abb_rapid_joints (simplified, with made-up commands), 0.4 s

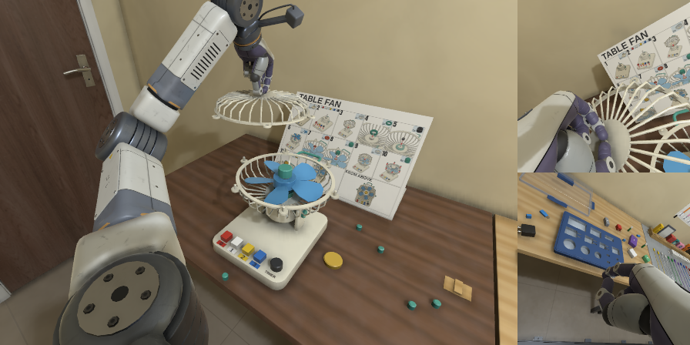R joints 117 110 -64 128 103 -102 19, 279 -451 283, 0 -1 -100, 100 0 0, 0, tips 33 78 94, 29 110 121, 5 41 64, -10 38 59, -22 37 54. L joints 95 84 -49 91 63 -106 32, 434 611 332, 1 1 -100, -76 -64 -1, 0, tips 17 -35 107, 19 -52 109, 6 -45 63, -10 -42 56, -22 -42 51. Torso joints 540. Base. Head 59 33. Camera 96 76 512, 44 72 -54, 85 -52 0
T_ROB_R: MoveAbsJ [117.4,110.5,-63.7,127.6,103.1,-101.6,19.2], v10, fine, tool0;
T_ROB_R: g_MoveTo 0.0;
T_ROB_R: Set_thumb [32.6,78.0,94.4];
T_ROB_R: Set_index [29.1,110.0,121.1];
T_ROB_R: Set_middle [5.3,40.5,64.3];
T_ROB_R: Set_ring [-9.9,37.5,58.8];
T_ROB_R: Set_little [-22.2,37.4,54.3];
T_ROB_L: MoveAbsJ [94.5,84.1,-49.0,90.5,63.4,-106.0,32.3], v10, fine, tool0;
T_ROB_L: g_MoveTo 0.0;
T_ROB_L: Set_thumb [16.7,-34.9,106.6];
T_ROB_L: Set_index [19.2,-52.5,108.7];
T_ROB_L: Set_middle [6.4,-44.7,62.8];
T_ROB_L: Set_ring [-10.4,-42.1,56.4];
T_ROB_L: Set_little [-21.8,-41.6,51.3];
Set_torso [540.3];
Set_base [0.0,0.0,0.0];
Set_head [58.5,32.8];

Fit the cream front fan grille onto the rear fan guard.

T_ROB_R: MoveAbsJ [117.4,110.6,-63.7,127.6,103.2,-101.5,19.1], v10, fine, tool0;
T_ROB_R: Set_middle [5.3,40.5,64.2];
T_ROB_R: Set_ring [-9.9,37.8,59.1];
T_ROB_R: Set_little [-22.0,37.4,54.2];
T_ROB_L: MoveAbsJ [107.4,77.9,-53.9,94.2,66.6,-116.0,35.7], v200, fine, tool0;
T_ROB_L: Set_thumb [19.5,-53.9,95.0];
T_ROB_L: Set_index [23.2,-33.6,93.4];
T_ROB_L: Set_middle [6.4,-44.7,62.7];
T_ROB_L: Set_ring [-10.6,-42.3,56.1];
T_ROB_L: Set_little [-21.2,-40.8,52.0];
Set_head [58.4,32.8];
